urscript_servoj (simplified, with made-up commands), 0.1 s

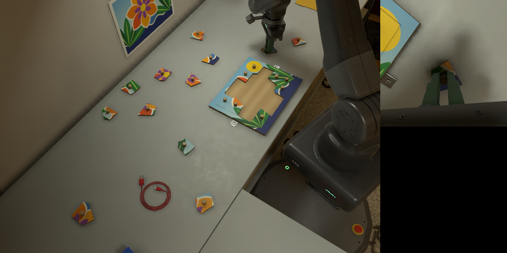R joints 107 53 85 0 42 -76, -151 -481 23, 0 0 -100, -50 -87 0, 11. Torso joints 467. Base. Camera 653 114 937, -30 -47 -83, -77 63 -8
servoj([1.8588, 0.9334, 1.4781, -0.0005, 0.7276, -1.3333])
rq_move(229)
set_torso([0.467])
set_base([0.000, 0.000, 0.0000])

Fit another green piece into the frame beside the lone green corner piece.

servoj([1.8581, 0.9014, 1.4819, 0.0000, 0.7559, -1.3286])
rq_move(255)
set_base([0.000, 0.000, 0.0001])
